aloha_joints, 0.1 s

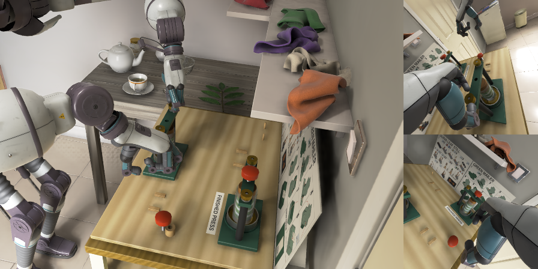R joints 104 70 -77 119 68 -60 32, 687 -276 230, 2 1 -100, 93 37 2, 29, tips 24 24 134, 25 92 135, 8 54 93. L joints 117 57 -98 122 81 -46 9, 622 101 192, 2 -2 -100, -53 85 -3, 21, tips 25 -29 133, 25 -87 135, 9 -54 91. Torso joints 455. Base. Camera 936 -907 841, -16 80 -58, 97 24 6
[2.042, 1.003, -1.705, 2.132, 1.410, -0.802, 0.160, 0.17, 0.025, -0.029, 0.133, 0.025, -0.087, 0.135, 0.009, -0.054, 0.091, 1.814, 1.217, -1.349, 2.074, 1.193, -1.040, 0.552, 0.24, 0.024, 0.024, 0.134, 0.025, 0.092, 0.135, 0.008, 0.054, 0.093, 0.455, 0.000, 0.000, 0.000]

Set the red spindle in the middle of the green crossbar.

[2.059, 1.020, -1.691, 2.129, 1.440, -0.831, 0.162, 0.17, 0.025, -0.029, 0.133, 0.026, -0.087, 0.135, 0.009, -0.055, 0.093, 1.814, 1.216, -1.349, 2.075, 1.193, -1.041, 0.554, 0.24, 0.024, 0.024, 0.134, 0.025, 0.092, 0.135, 0.008, 0.054, 0.093, 0.455, 0.000, 0.000, 0.000]
